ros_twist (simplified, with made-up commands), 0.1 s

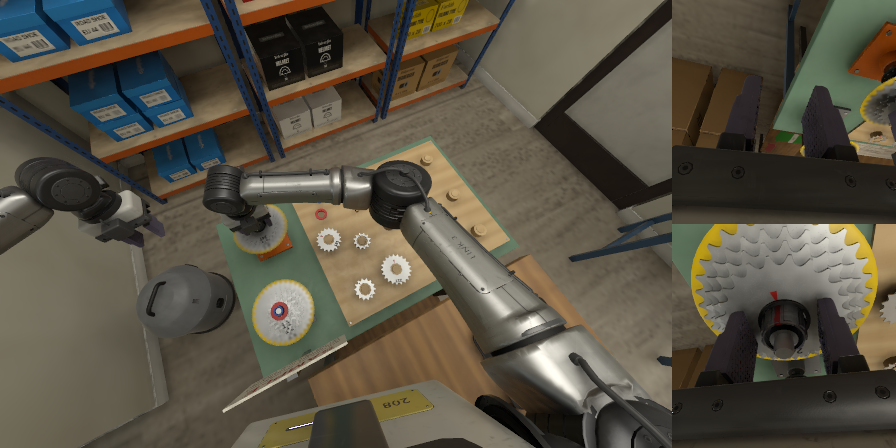R 466 154 137, 0 0 -100, 24 -97 0, 52. L 458 379 202, -16 -6 -98, 34 -94 0, 37. Base. Camera 215 -11 687, 35 -7 -93, -19 -98 0

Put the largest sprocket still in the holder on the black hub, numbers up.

right_twist: {linear: {x: -0.009, y: -0.031, z: 0.128}, angular: {x: 0.00, y: 0.00, z: 0.00}}
right_gripper: {position: 0.055}
left_twist: {linear: {x: 0.000, y: 0.000, z: 0.000}, angular: {x: 0.00, y: 0.00, z: 0.00}}
left_gripper: {position: 0.037}
cmd_vel: {linear: {x: 0.000, y: 0.000}, angular: {z: 0.00}}
